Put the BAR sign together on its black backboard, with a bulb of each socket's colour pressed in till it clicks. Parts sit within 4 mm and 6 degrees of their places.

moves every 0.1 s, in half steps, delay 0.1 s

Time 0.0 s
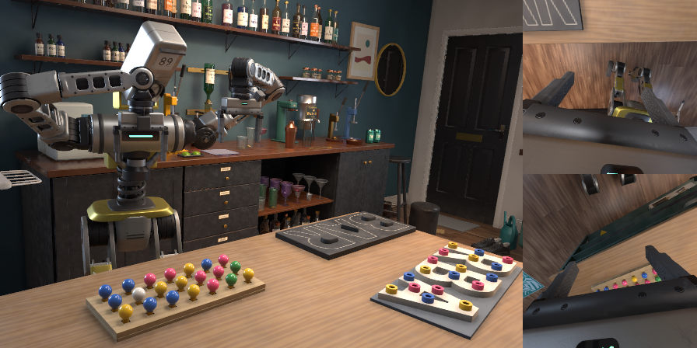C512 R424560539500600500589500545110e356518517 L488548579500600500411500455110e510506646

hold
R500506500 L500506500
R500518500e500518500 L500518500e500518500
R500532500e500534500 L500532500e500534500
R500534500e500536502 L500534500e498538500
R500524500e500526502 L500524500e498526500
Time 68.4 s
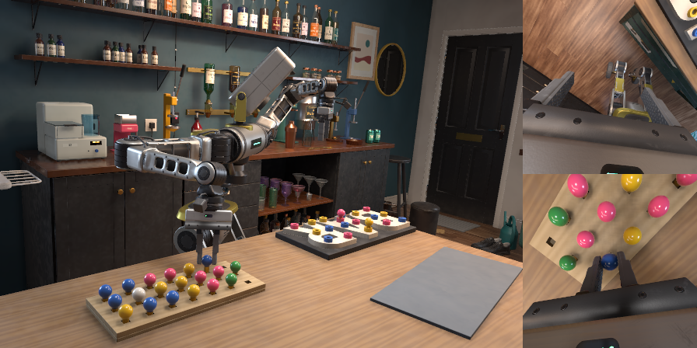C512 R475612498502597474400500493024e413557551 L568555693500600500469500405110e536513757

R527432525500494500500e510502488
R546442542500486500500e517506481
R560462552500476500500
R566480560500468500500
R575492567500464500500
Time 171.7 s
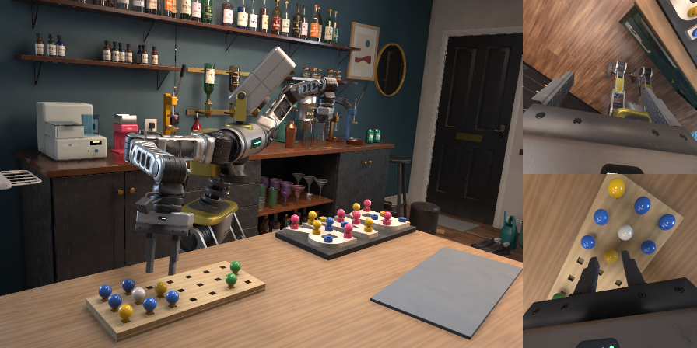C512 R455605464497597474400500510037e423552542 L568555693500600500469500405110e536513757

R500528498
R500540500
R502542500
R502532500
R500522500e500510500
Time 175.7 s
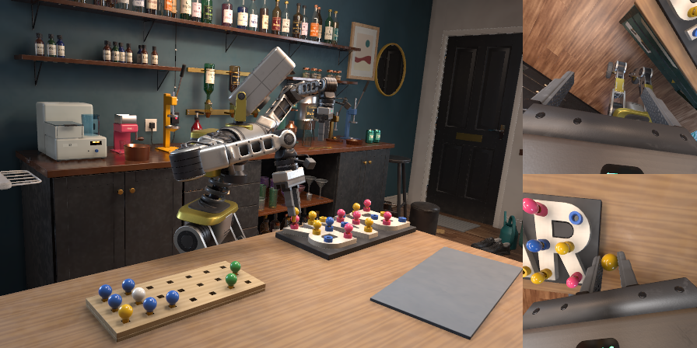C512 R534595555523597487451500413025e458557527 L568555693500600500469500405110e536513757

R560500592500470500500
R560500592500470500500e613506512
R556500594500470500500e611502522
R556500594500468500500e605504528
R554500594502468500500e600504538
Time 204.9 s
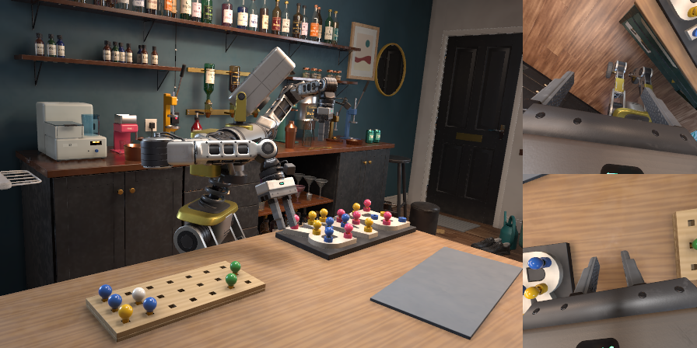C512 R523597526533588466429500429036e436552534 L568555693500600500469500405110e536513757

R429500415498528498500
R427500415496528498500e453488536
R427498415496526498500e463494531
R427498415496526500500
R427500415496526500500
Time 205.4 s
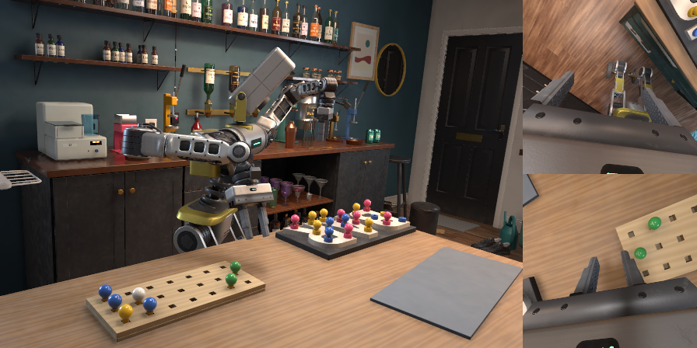C512 R504597503525587457414500449036e421548544 L568555693500600500469500405110e536513757

R427500415496526498500
R425500415496528498500
R425500415496528500500e492502506
R427498415494526500500e496506502
R427498417494526500500e502502498
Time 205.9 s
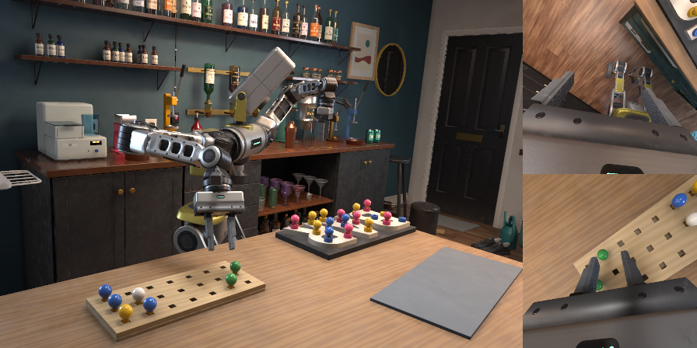C512 R483597479514585449404499473036e417546548 L568555693500600500469500405110e536513757

R425498417496526500500e508504492
R427500417496528498500
R429500417496528498500
R433502426494530500500
R444506436494530498500
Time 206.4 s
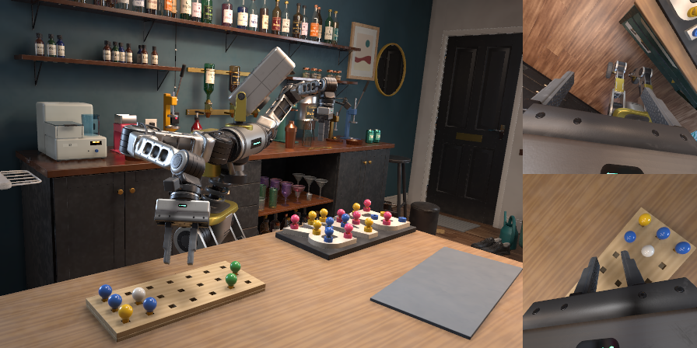C512 R463597457501583444400499498036e419547546 L568555693500600500469500405110e536513757

R454518446496518498500
R462528455498506500500
R479532475
R494528492
R500516500
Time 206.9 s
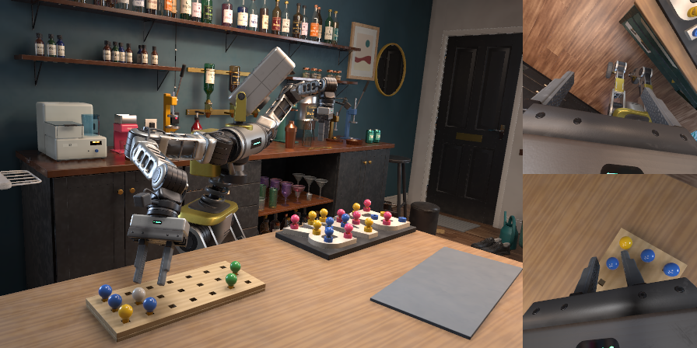C512 R453603445495582443400500509036e424549541 L568555693500600500469500405110e536513757

hold
hold
hold
R500514500e502510496
R500528500
R502538498
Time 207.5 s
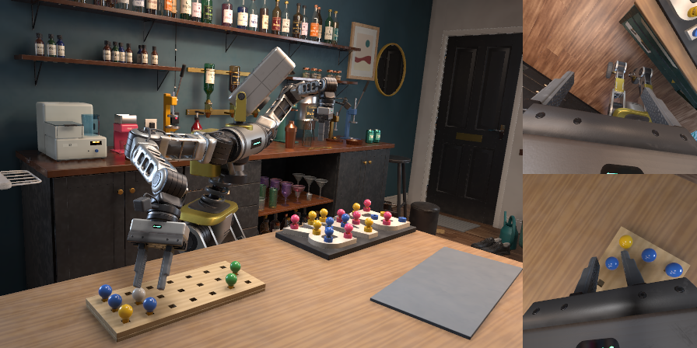C512 R453605445494582443400500510036e425550541 L568555693500600500469500405110e536513757

R500542498
R500534500
R502522502
R500512502
R500504500
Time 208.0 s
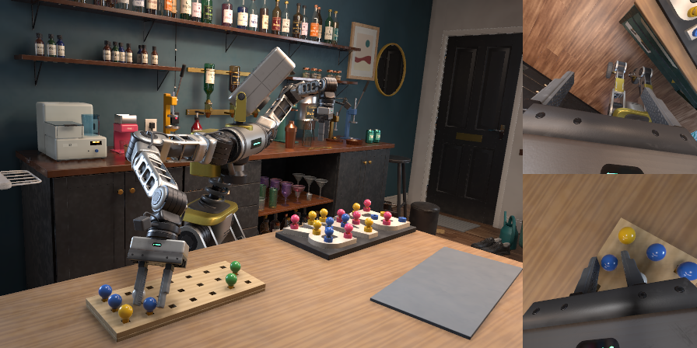C512 R453615445495582442400500510036e426551540 L568555693500600500469500405110e536513757

hold
R500500500502500500479
hold
hold
hold
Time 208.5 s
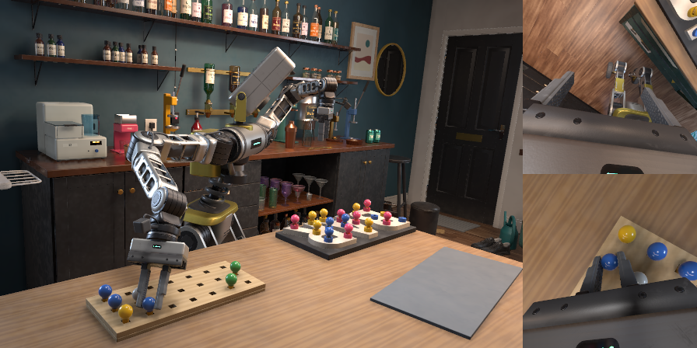C512 R453615445495582443400500509025e426551540 L568555693500600500469500405110e536513757

R502496500
R502484500
R502466500
R502444502
R508430508
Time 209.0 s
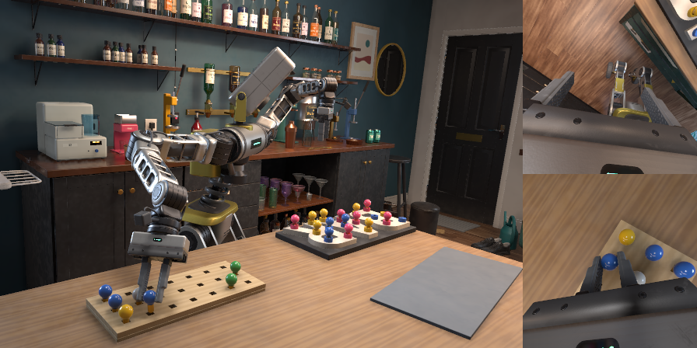C512 R453610445495582443400500510025e426551540 L568555693500600500469500405110e536513757

R529430527500498500500e484490513
R550440546500494500500e481490517
R566462560500484500500e479492519
R573482565500472502500e481494517
R579494569500470500500e485494515
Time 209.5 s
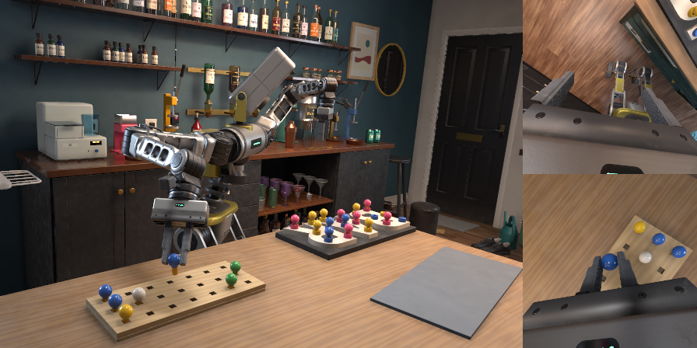C512 R465595456500582442400500501025e421548544 L568555693500600500469500405110e536513757

R583500575500474500500e490500508
R585502577500478500500e498498502
R587502575502478498500e502498498
R585502575502476500500e510500492
R585500577502476500500e514504487
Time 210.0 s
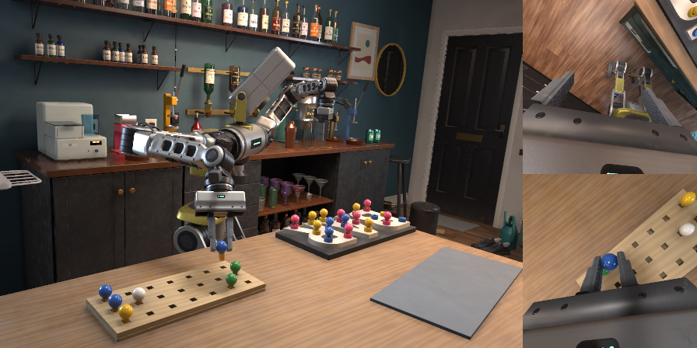C512 R488595476513582444403500477025e419547546 L568555693500600500469500405110e536513757

R583500577500476500500e519508483
R583502577500476500500
R583500575500478500500
R585500577502478500500
R585502577502476500500
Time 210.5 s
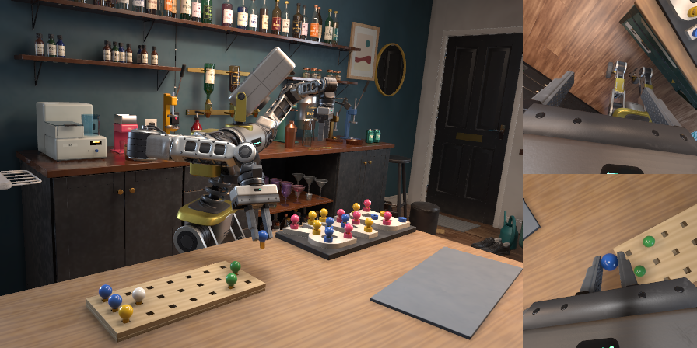C512 R511595497524582448410499457025e425549541 L568555693500600500469500405110e536513757

R583502577500476500500
R583500577500476498500
R583500577500476498500
R583500577500478500500
R583500577500478500500
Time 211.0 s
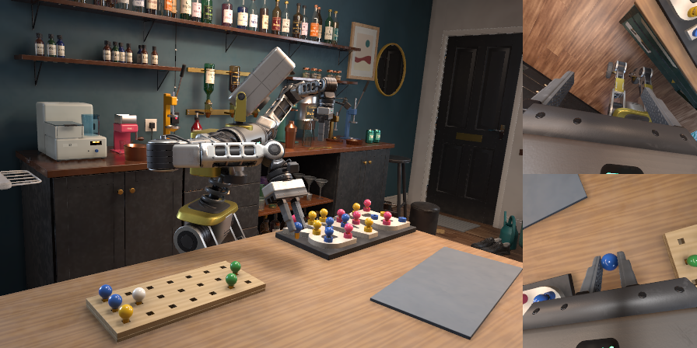C512 R533595519536582455422500438025e441553532 L568555693500600500469500405110e536513757

R583500577502476500500
R583500577502476500500
R583500577500476500500e596522490
R583500579500478498500e598516498
R583500579500478498500
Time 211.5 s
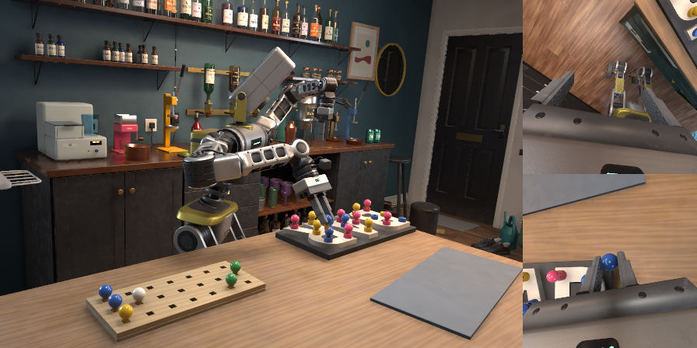C512 R556595540544582464437500422025e466561526 L568555693500600500469500405110e536513757

R583500577500476500500
R581500577500476500500
R581500579500476500500
R581500579500476500500
R583500579500478498500
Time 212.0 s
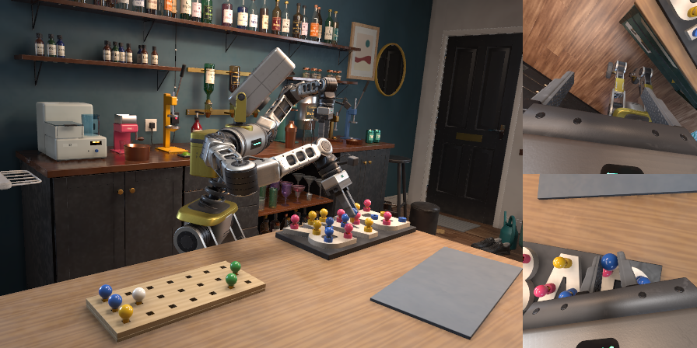C512 R579595561551582475456500410025e493565531 L568555693500600500469500405110e536513756

R581500579500478498500
R581500579500476498500
R581500577500476500500
R581500577500476500500
R581498579500478498500
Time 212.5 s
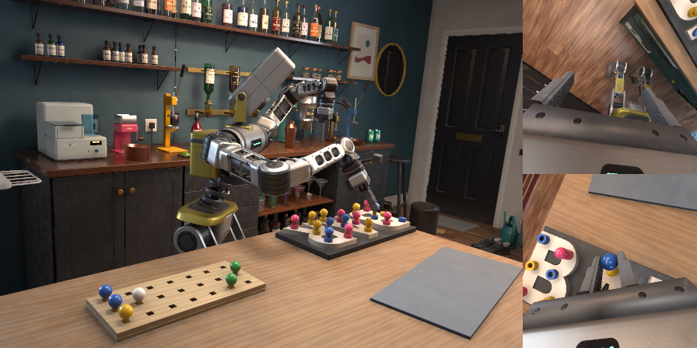C512 R603595585555582487478499402025e519567547 L568555693500600500469500405110e536513756

R581498579502478498500
R581500579502476498500
R579502577500476498500
R575504573500474500500
R567508566500472500500
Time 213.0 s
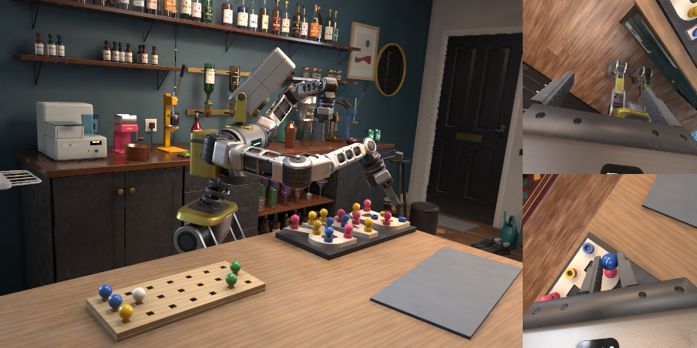C512 R623595604557582499498500400025e532565563 L568555693500600500469500405110e536513756

R556522552500482498500
R543534538
R523536521
R508530504
R500518496
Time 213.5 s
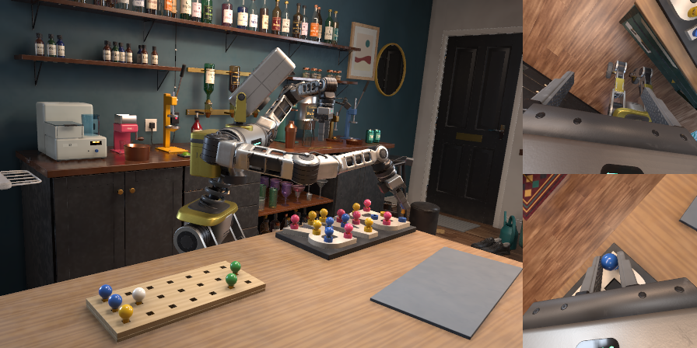C512 R634602616557582504509499400025e539566579 L569555693500600500469500405110e536513757

R500506498
hold
hold
R500506500
R500512500
R500516500
